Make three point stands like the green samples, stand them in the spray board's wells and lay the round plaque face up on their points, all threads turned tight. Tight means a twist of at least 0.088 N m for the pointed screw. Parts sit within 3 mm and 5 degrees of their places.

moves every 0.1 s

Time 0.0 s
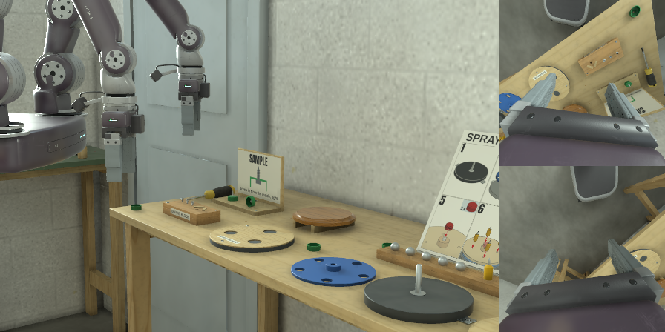C510 R439572588499600500509500600094e403454588 L468559677501600500509500600094e419453680

R499499500 L499499500
B502498502
B506494507
B512488514
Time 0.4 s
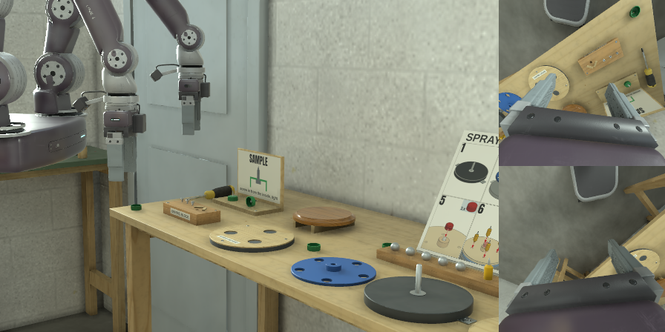C510 R441571588500600500507500600094e404454587 L468558677501600500507500600094e420453679

B518481521
B524475528
B529470534
B534466540
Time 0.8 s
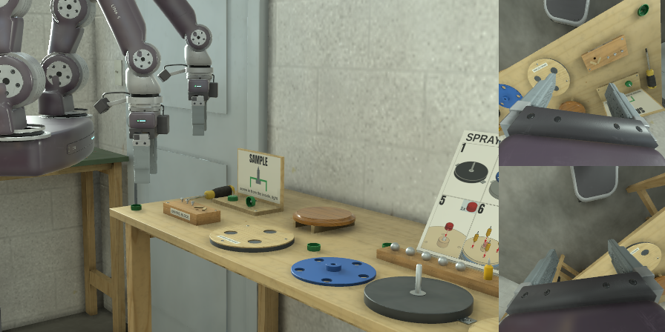C510 R455571582500600500499500600094e417454579 L474558674501600500499500600094e425453673

B539462545
B543458549
B547454553
B549452556
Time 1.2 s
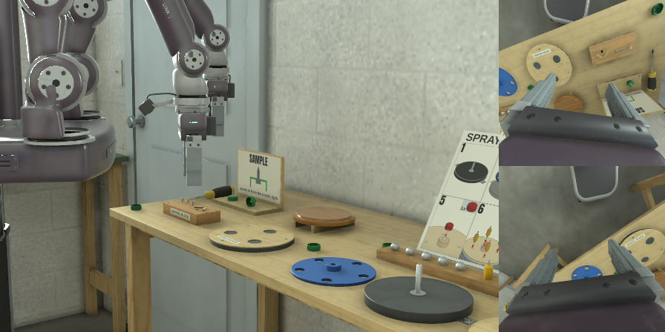C510 R479571577500600500484500599094e441454569 L485558671501600500484500599094e436453662

B551451558
B552450559
B552450559
B551451558
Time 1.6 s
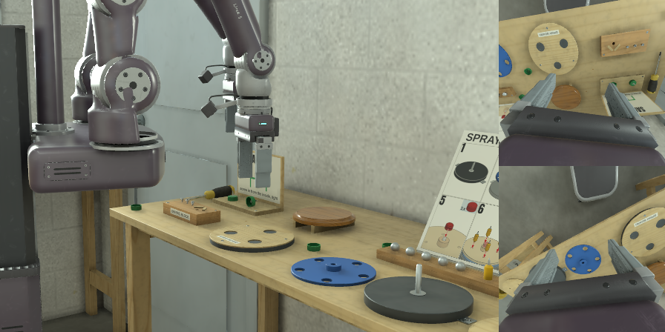C510 R509572575499600500467500594094e473454561 L499558668501600501467500594094e451453652

B549452557
B548453555
B545456552
B541460547
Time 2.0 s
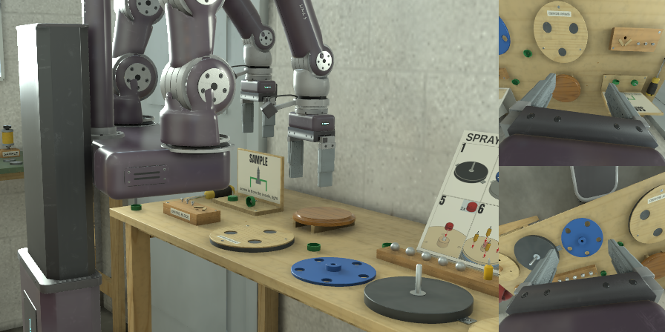C510 R536572578499600500452500588094e503454558 L511558668500600501452500588094e466453644

B537463543
B533467538
B527473531
B521479524
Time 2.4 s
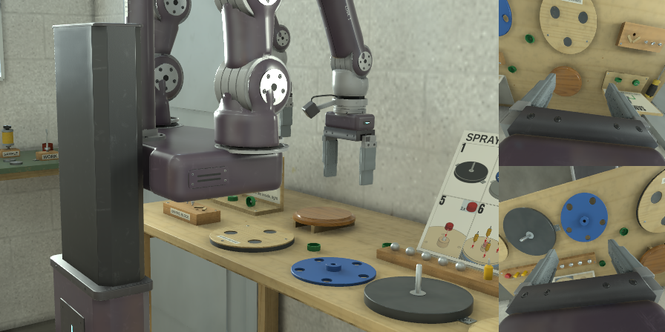C510 R554572582499600500443500582094e524454559 L519559669500600501443500582094e478453641

B515484518
B509490511
hold
hold
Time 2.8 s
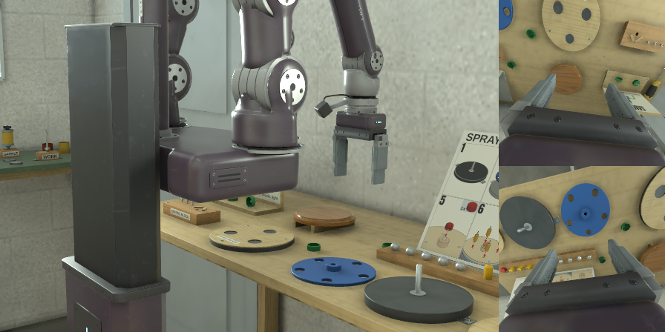C510 R558572583499600500441500581094e530454560 L521558670500600501441500581094e482452639

hold
hold
hold
hold
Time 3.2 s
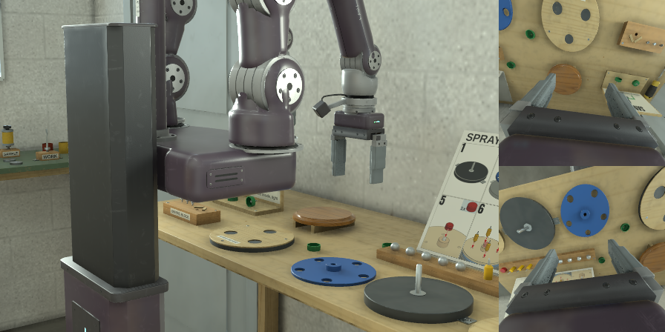C510 R557571584500600500441500581094e530454560 L521559670500600501441500581094e482453640

hold
hold
R499500499500499500460 L499500499500501500460
R505503499500492500460 L504504495500504500460
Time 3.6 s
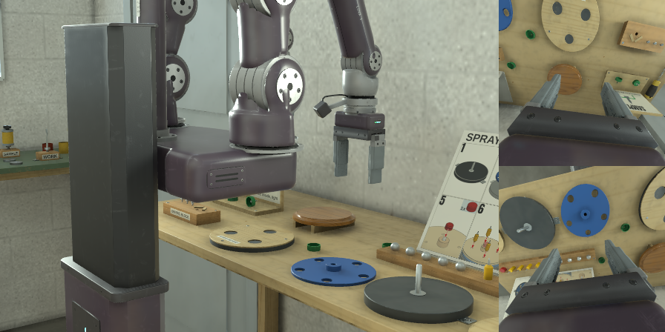C510 R558572583499600500440500580068e531454560 L521559670500600501442500582062e482453640

R512507499500483500465 L511509490500509500471
R522513499500469500500 L520517484500517500500
R531519499500457500500 L527525478500524500500
R537523498500449499500 L533531473500530500500
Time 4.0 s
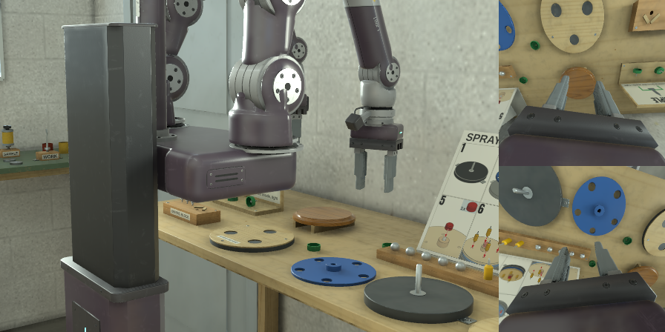C510 R568578583499600499409499541048e539459563 L530567662500600501466499594048e490457640

R540525498501445499500 L538535469500534499500
R538525498501446499500 L539536468499535499500
R534522498500451499500 L538535468499534499500
R525516498500462498500 L538536468500534499500
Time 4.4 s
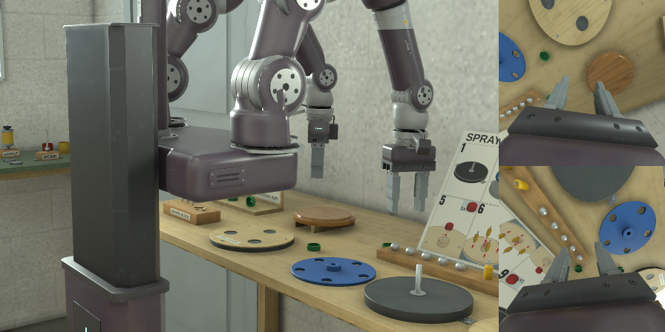C510 R584589583499600500405499468048e553469566 L547583649499600500516500599048e506468637

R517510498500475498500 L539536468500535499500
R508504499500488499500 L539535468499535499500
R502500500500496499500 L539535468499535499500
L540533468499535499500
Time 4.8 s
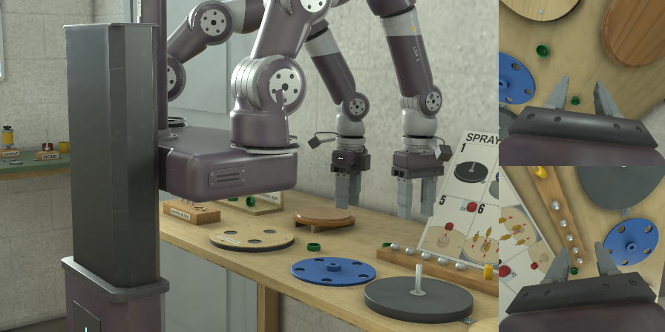C510 R587591582500600500412500453048e557472567 L564598636499600501562500578048e521484630

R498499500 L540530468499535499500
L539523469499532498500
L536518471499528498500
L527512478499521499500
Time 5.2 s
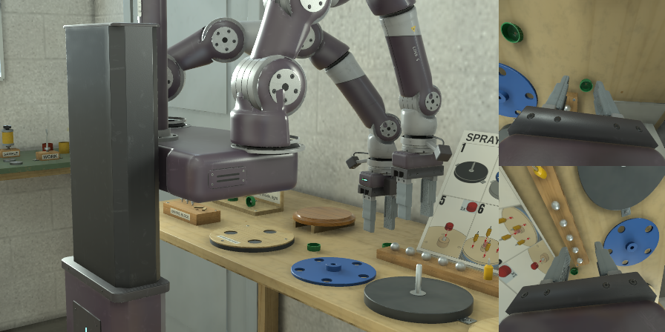C510 R587591582500600500412500453048e557471567 L580608623499600500590501545048e530500622

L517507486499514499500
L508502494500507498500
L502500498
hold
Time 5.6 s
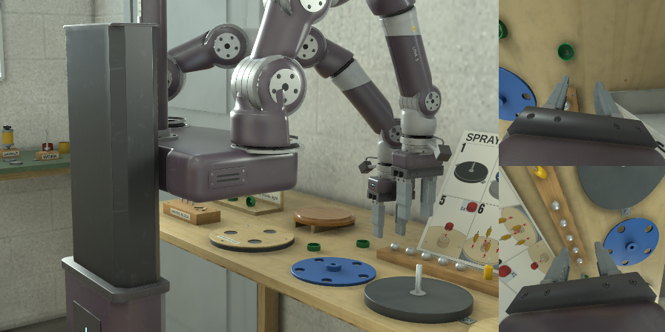C510 R587591582500600500412500453048e557471567 L583609620500600500593500536048e532506620

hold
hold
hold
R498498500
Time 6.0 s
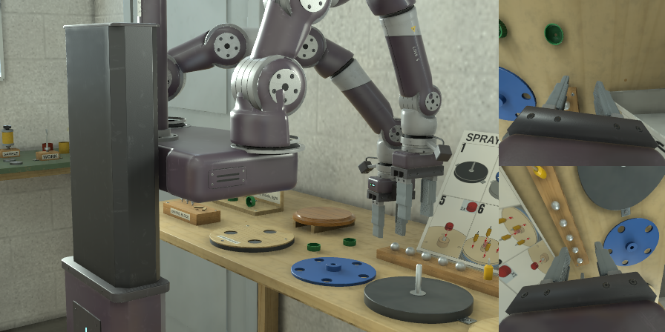C510 R587591582500600500412500453048e557472567 L584609620500600500593500536048e532505620

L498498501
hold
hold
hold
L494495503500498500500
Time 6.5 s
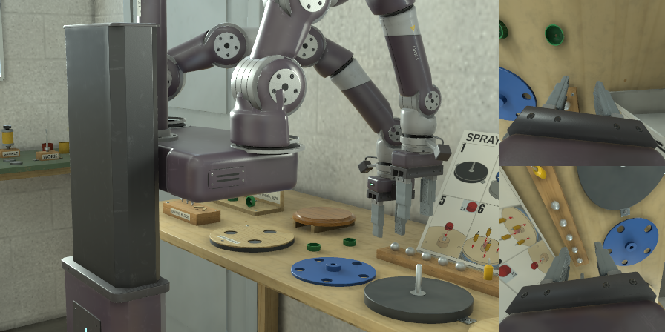C510 R587590582500600500412500453048e557471567 L583609620500600500593500536048e532505620

L487490506500495500500
L477488512500492500500
L468491517500489500500
L464497519500487500500
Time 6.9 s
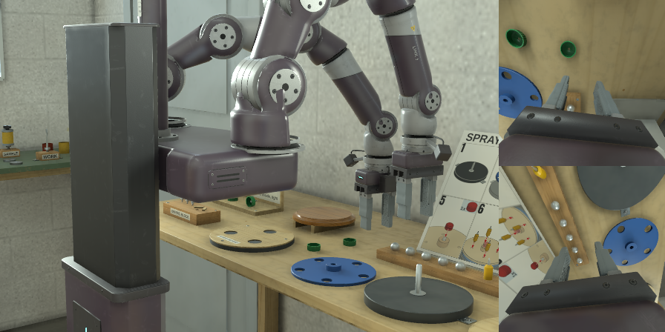C510 R587590582500600500412500453048e557471567 L575605625501600500589499546048e528496623

L465504518500488501500
L473508514500491501500
L482509509500494501500
L491505504500497500500
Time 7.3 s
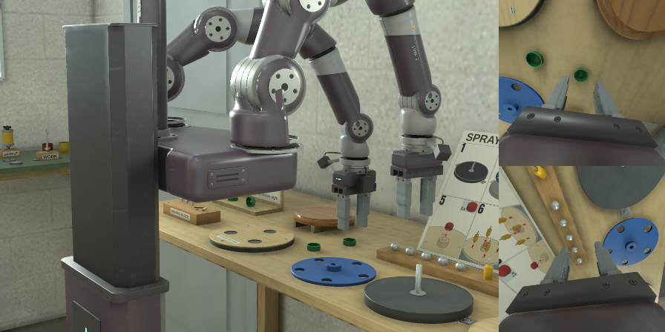C510 R587590582500600500412500453048e557471567 L564608631500600500581500558048e526493627

R498499500 L496502501
hold
hold
L498503500
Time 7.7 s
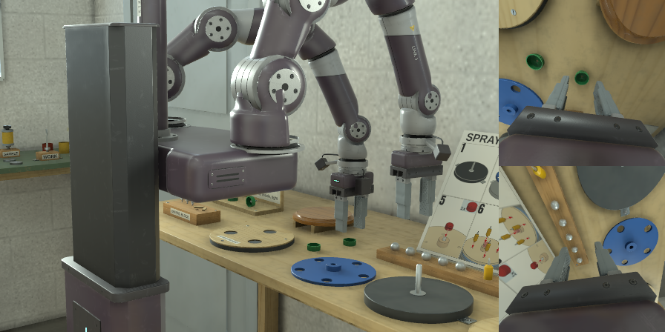C510 R586590582500600500412500453048e556471567 L563609631500600500581500559048e526493627

L498508501
L498512501
L498514501
R499499500 L498512500
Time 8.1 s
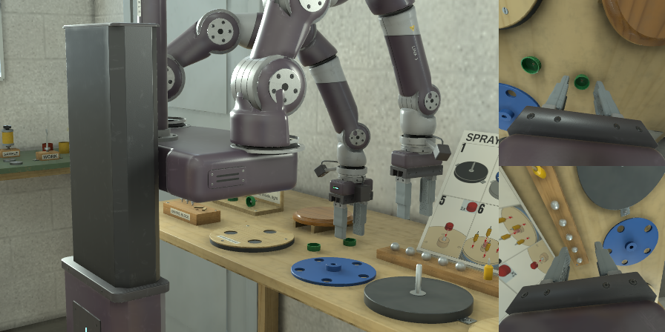C510 R587590582500600500412500453048e556471567 L563614632500600500581500559048e527497628

L499508500
hold
hold
L499499500
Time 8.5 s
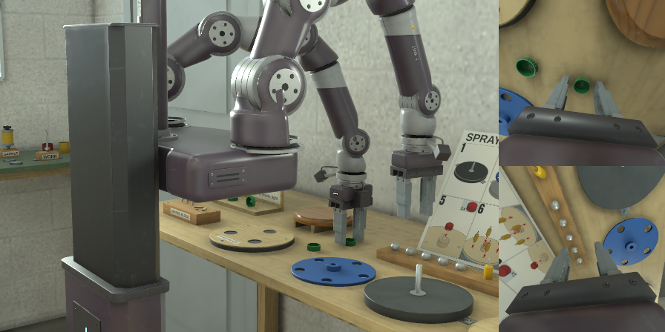C510 R587590582500600500412500453048e557471567 L563616632500600500581500559048e528499628

hold
L499499500500500500476
hold
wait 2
L498499500500500500494
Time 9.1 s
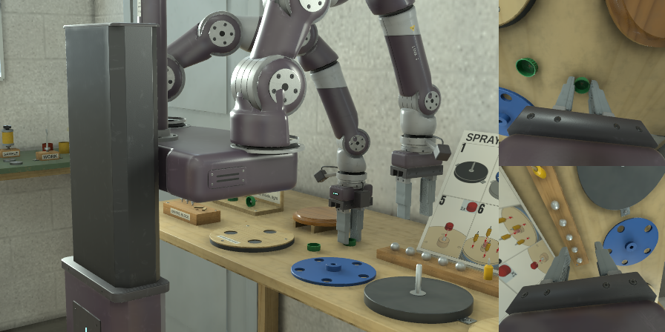C510 R587590582500600500412500453048e557471567 L563616632500600500581500559029e528499628

L498495501
L496490503
L490483509
L482477515
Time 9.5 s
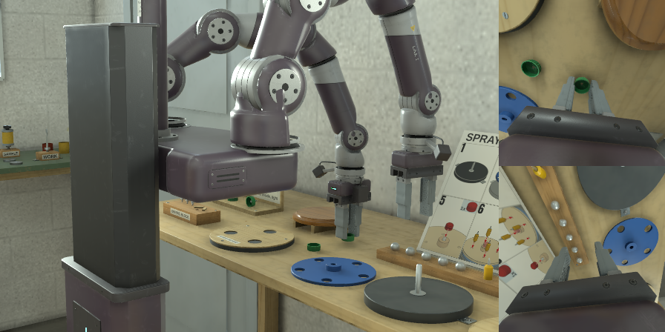C510 R587590582500600500412500453048e557471567 L561612633500600500581500559029e526495629

L473473523
L466473530
L460477535
L457481538
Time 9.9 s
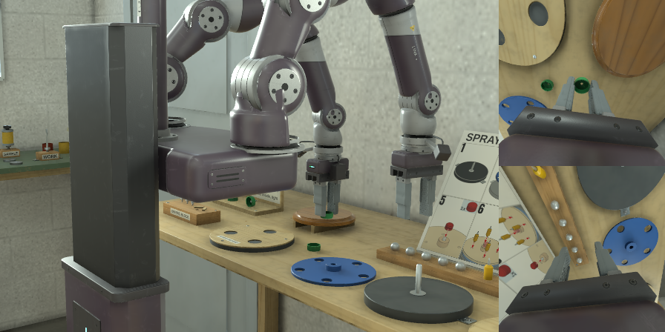C510 R587590582500600500412500453048e557471567 L549602645501600500581500559029e517483637

L456483540
L457485539
L459486537
L463488532
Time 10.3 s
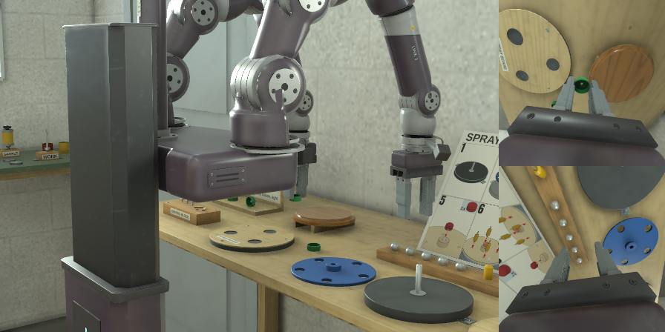C510 R586590583500600500412500453048e557471567 L531595662501600500581500559029e506475648

L472491524
L482494515
L491497507
hold
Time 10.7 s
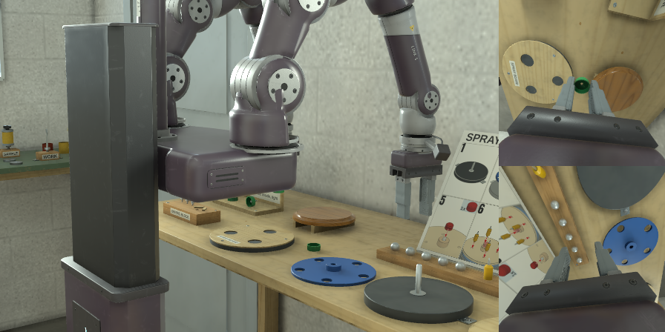C510 R586590583500600500412500453048e557471567 L523593669500600500581500559029e500473652

L499499500
hold
hold
B494505500
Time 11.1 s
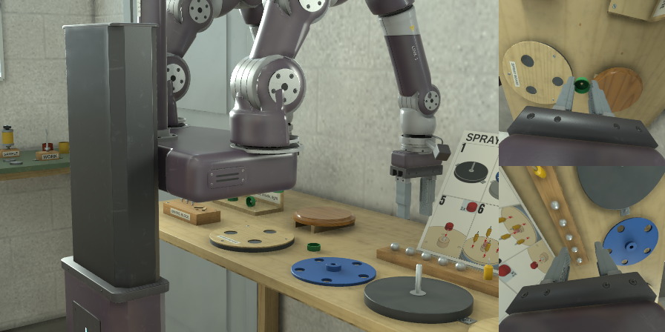C510 R586590583500600500412500453048e557471567 L523593669500600500581500559029e500472652

B483514500
B470523499
B461530499
B455535499
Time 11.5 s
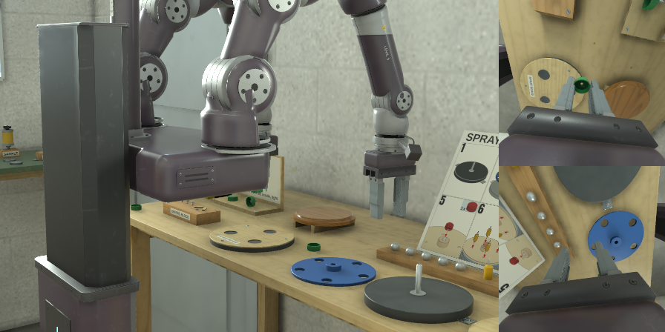C510 R570590583500600500411500454048e542471567 L506593669500600500581500559029e486472652

B453537499
B455535499
B460531499
B468525500
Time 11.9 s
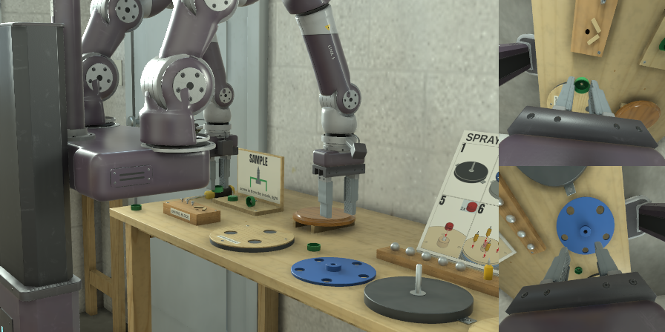C510 R546590584500600500411500454048e519471568 L483593670500600500581500558029e462473653

B479516500
B491507500
hold
hold
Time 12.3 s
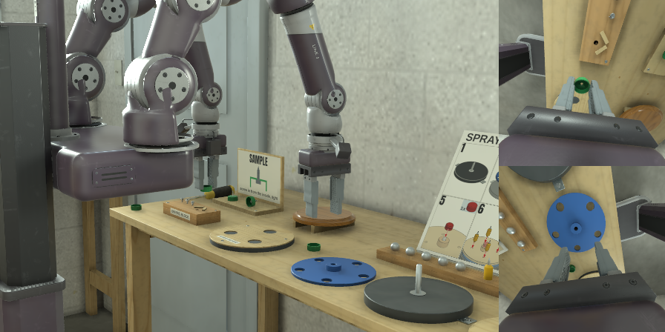C510 R542590584500600500411500454048e512471568 L478593670500600500581500558029e455473654

hold
hold
hold
hold
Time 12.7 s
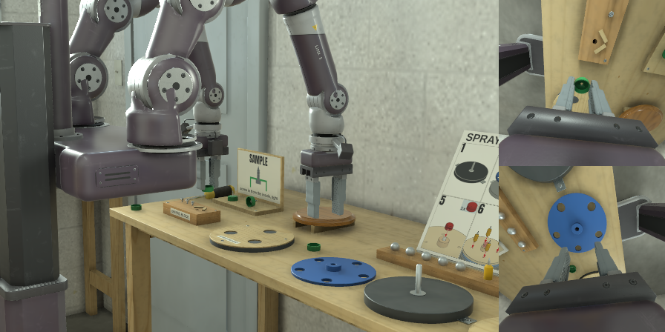C510 R542590584500600500411500454048e512471568 L478593670500600500581500558029e456472654

hold
hold
L497502506
L492504514
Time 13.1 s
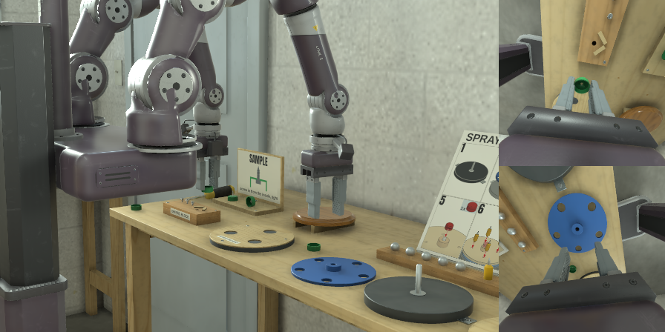C510 R542590584500600500411500454048e512471568 L478593672500600500581500558029e455473654

L487507522
L486509526
L488509524500499500500
L491506519
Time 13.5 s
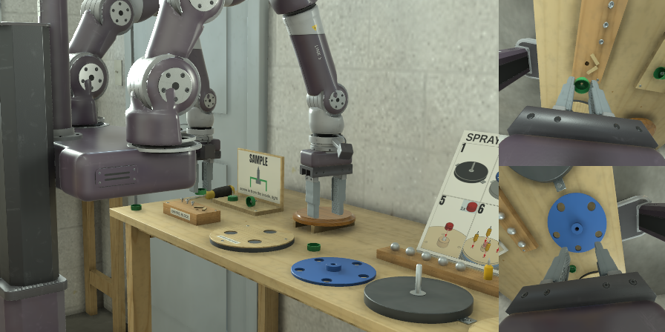C510 R542590584500600500411500454048e512471568 L473597682500600499581501559029e453477662

L494503510
hold
hold
hold
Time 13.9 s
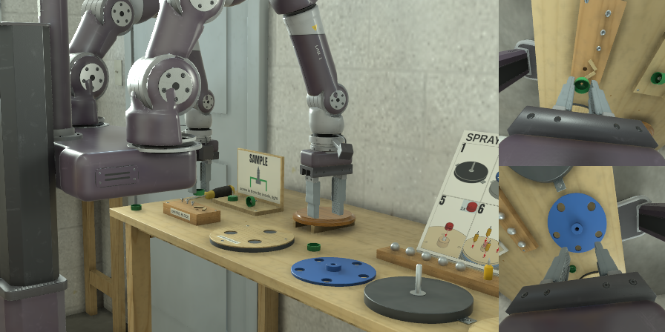C510 R542590584500600500411500454048e512471568 L472598684500600500581500559029e452478664

hold
hold
hold
L500499499
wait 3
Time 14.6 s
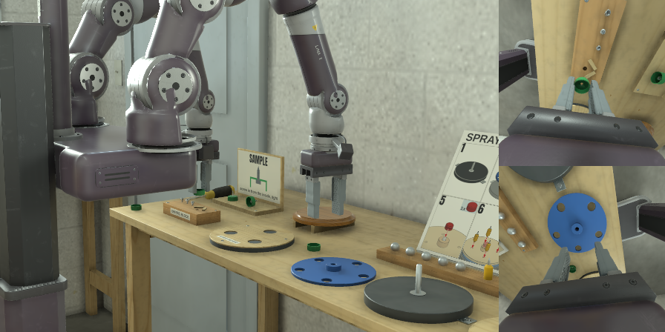C510 R542590584500600500411500454048e512471568 L472598684500600500581500559029e452478664

L497508502
L494518505
L494523507
L495522506
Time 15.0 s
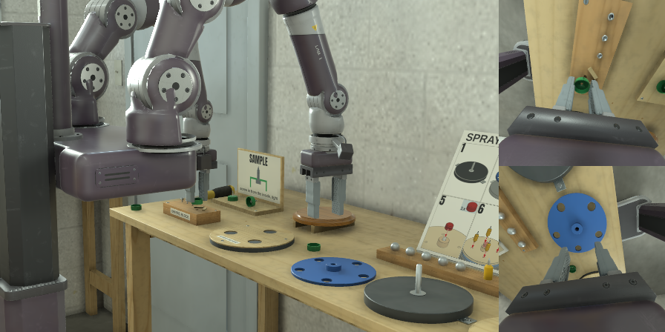C510 R542590584500600500411500454048e512471568 L471605686499600499581501559029e453483667

L497516503
L500509501
L502503501
L502501501
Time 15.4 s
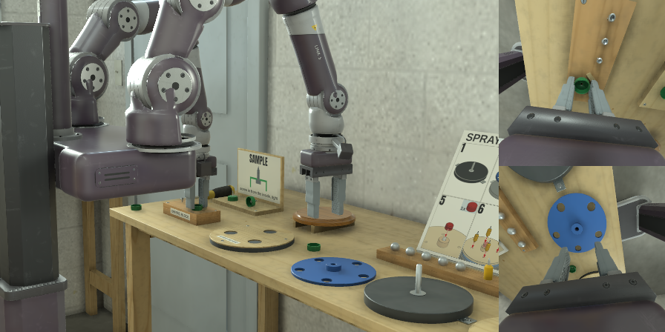C510 R542590583500600500411500454048e512471568 L471609687500600500581500559029e454487669

L501501501
hold
hold
L501501501501500499513
hold
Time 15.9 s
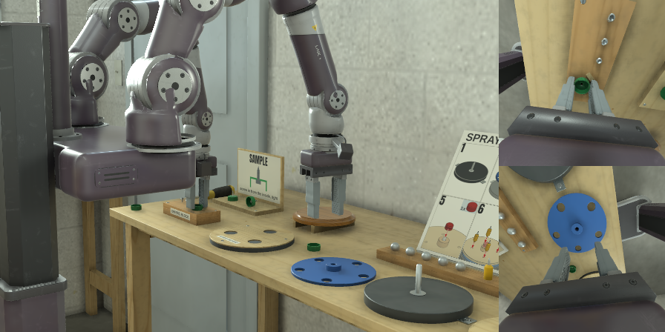C510 R542590584500600500411500454048e512471568 L471609688500600500581500559033e455487669

hold
L499499499500500500500
L499496500
L498492502
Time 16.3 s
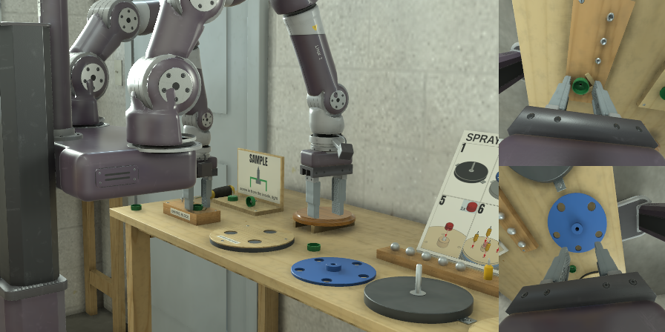C510 R542590584500600500411500454048e512471568 L471609688500600500581500559042e454487669

L496489509
L492487520
L490489526
L490493525
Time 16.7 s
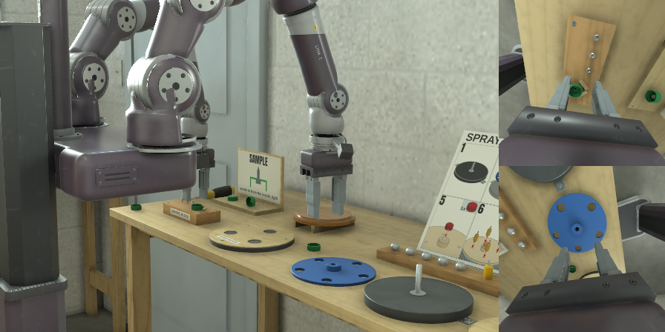C510 R542590584500600500411500454048e512471568 L469604695500600500581500559042e450485672

L493497517
hold
L499499501
hold
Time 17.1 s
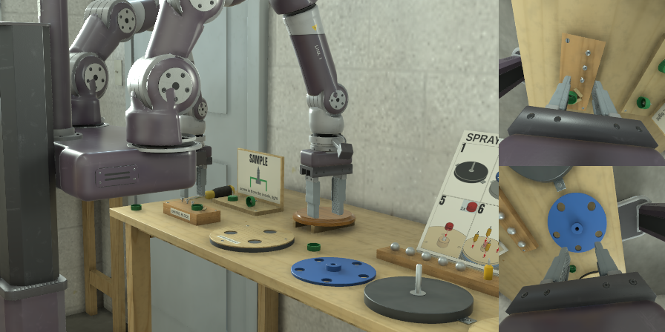C510 R542590584500600500411500454048e512471568 L467604700500600500581500559042e448485674

hold
L500502499500500500482
L500506499
L500509500
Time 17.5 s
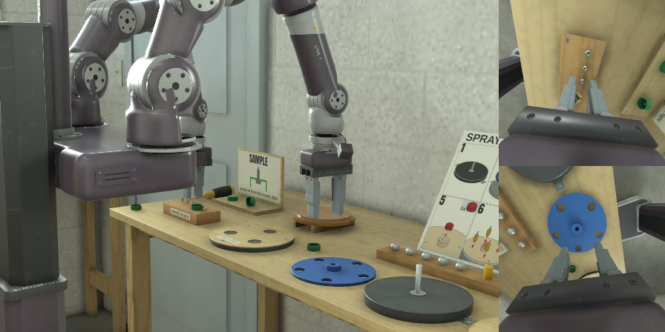C510 R542590584500600500411500454048e512471568 L467605700500600500581500559024e449486674

L499511500
L499509499
L499506499
hold
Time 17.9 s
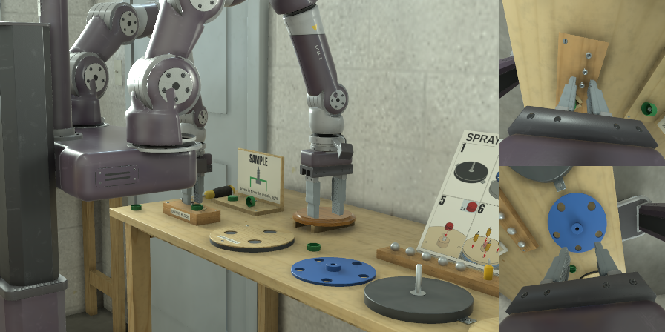C510 R542590584500600500411500454048e512471568 L467609700500600500581500559024e450490676

hold
L500499499
hold
L499499499500500500476
hold
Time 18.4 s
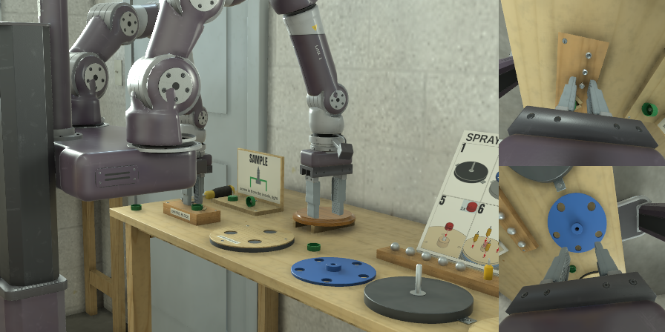C510 R542590584500600500411500454048e512471568 L467609700500600500581500559022e450490676

hold
hold
hold
L500495499
L500490499
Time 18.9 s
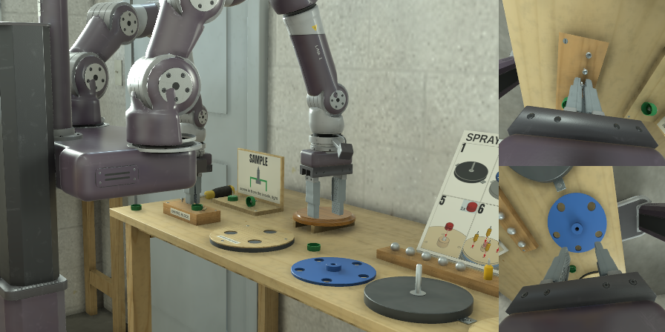C510 R542590584500600500411500454048e512471568 L467608700500600500581500559008e450489676

L500483498
L501480494
L505483482
L509489472
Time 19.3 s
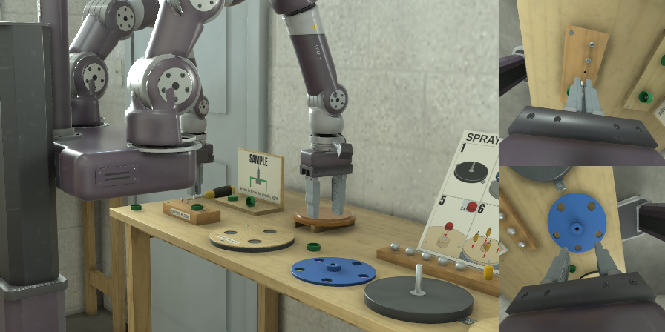C510 R542590584500600500411500454048e512471568 L469601695500600500581500559008e449483672

L509494472
L507498476
L503500486
hold
